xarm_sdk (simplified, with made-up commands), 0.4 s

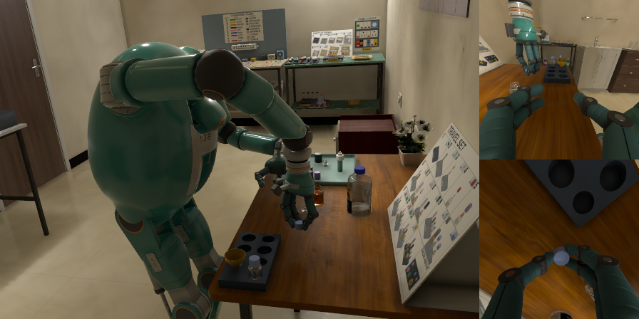R 435 -146 55, 0 0 -100, -82 57 0, 13, tips 0 -15 144, 12 16 146, -12 15 146. L 316 33 80, 3 -99 -16, -100 -4 0, 44, tips 0 31 145, 12 -31 147, -12 -30 146. Base. Camera 626 -1092 587, -32 88 -34, 95 31 -8
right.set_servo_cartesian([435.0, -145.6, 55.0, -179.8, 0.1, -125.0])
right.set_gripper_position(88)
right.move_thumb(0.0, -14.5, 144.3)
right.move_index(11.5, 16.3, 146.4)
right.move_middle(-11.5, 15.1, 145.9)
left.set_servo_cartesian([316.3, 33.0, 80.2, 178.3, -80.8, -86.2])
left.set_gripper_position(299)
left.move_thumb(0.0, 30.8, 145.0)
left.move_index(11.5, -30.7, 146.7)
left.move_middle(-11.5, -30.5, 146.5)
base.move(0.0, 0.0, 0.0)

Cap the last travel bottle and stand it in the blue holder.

right.set_servo_cartesian([427.4, -89.1, 84.0, -180.2, -0.2, -79.9])
right.set_gripper_position(0)
right.move_thumb(0.0, 8.6, 132.2)
right.move_index(11.5, -4.0, 137.5)
right.move_middle(-11.5, -3.6, 138.1)
left.set_servo_cartesian([305.4, 40.0, 80.2, 178.2, -80.9, -86.4])
left.set_gripper_position(302)
left.move_thumb(0.0, 31.4, 145.0)
left.move_index(11.5, -31.7, 146.5)
left.move_middle(-11.5, -30.7, 146.2)
base.move(-0.2, 0.0, 0.0)
